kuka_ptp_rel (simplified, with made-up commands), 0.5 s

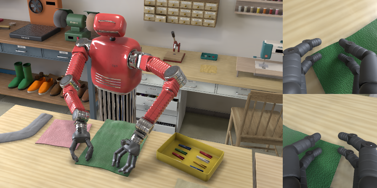R joints 71 -16 -74 42 30 -32 124, 715 264 30, 68 54 -50, 62 -79 0, 34, tips 18 -25 146, 18 25 146, -18 25 147, -18 -27 146. L joints -65 121 40 78 129 -22 63, 675 464 29, 62 -23 -75, -35 -94 0, 34, tips 18 25 147, 18 -25 147, -18 -26 147, -18 27 147. Torso joints 397. Camera 1613 1100 1074, -76 -43 -49, -50 87 2

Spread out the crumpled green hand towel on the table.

R: PTP_REL {A1 0.59, A2 -1.17, A3 0.25, A4 -4.02, A5 2.43, A6 3.01, A7 -2.98}
R: GRIP(34.5)
R: SET_middle({middle_x 0.0, middle_y 0.9, middle_z -0.4})
R: SET_ring({ring_x 0.0, ring_y 2.4, ring_z 0.1})
L: PTP_REL {A1 -0.14, A2 1.93, A3 -1.43, A4 -2.11, A5 5.35, A6 0.93, A7 -3.64}
L: GRIP(34.3)
L: SET_middle({middle_x 0.0, middle_y 0.5, middle_z -1.0})
L: SET_ring({ring_x 0.0, ring_y -0.9, ring_z 0.3})
